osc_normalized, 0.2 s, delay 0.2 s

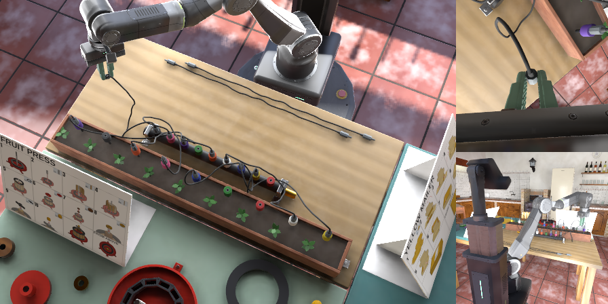R 513 -463 210, 25 -3 -97, 75 -62 22, 14. Base. Camera 1107 189 1519, -34 -16 -92, -36 93 -3

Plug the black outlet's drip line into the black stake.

[0.219, 0.066, 0.006, 0.164, -0.113, -0.101, 1.00, 0.000, 0.000, 0.000]
